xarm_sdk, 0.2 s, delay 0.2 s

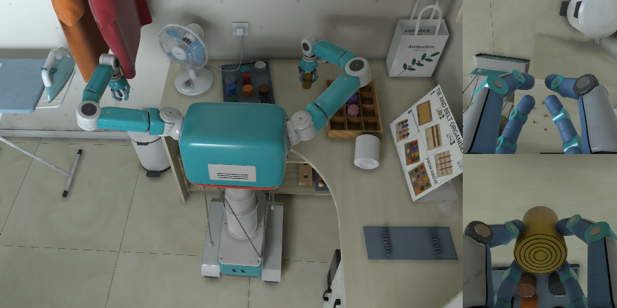R 497 -302 136, 1 0 -100, -77 64 -1, 44, tips 0 -29 123, 30 0 123, 0 29 123, -28 0 123. L 279 558 198, -1 0 -100, 60 80 0, 20, tips 0 17 123, 17 0 123, 0 -17 123, -17 0 123. Base. Camera -1026 -188 1621, 57 11 -81, 10 -99 -7
right.set_servo_cartesian([496.7, -302.0, 136.5, -179.7, 0.5, -129.5])
right.set_gripper_position(300)
right.move_thumb(0.0, -29.0, 123.1)
right.move_index(29.9, 0.0, 122.9)
right.move_middle(0.0, 28.9, 123.2)
right.move_ring(-28.3, 0.0, 122.8)
left.set_servo_cartesian([278.6, 557.9, 198.2, -179.9, -0.6, 143.0])
left.set_gripper_position(133)
left.move_thumb(0.0, 16.6, 123.2)
left.move_index(16.7, 0.0, 123.1)
left.move_middle(0.0, -16.6, 122.8)
left.move_ring(-16.7, 0.0, 123.3)
base.move(0.0, 0.0, 0.0)

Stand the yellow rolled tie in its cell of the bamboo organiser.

right.set_servo_cartesian([453.5, -396.2, 140.9, -179.7, 0.5, -130.8])
right.set_gripper_position(199)
right.move_thumb(0.0, -16.1, 118.4)
right.move_index(11.9, 0.0, 116.2)
right.move_middle(0.0, 11.7, 116.6)
right.move_ring(-12.3, 0.0, 117.2)
left.set_servo_cartesian([278.9, 557.7, 198.2, -179.9, -0.6, 143.0])
left.move_index(16.6, 0.0, 123.2)
left.move_middle(0.0, -16.5, 122.9)
left.move_ring(-16.1, 0.0, 123.4)
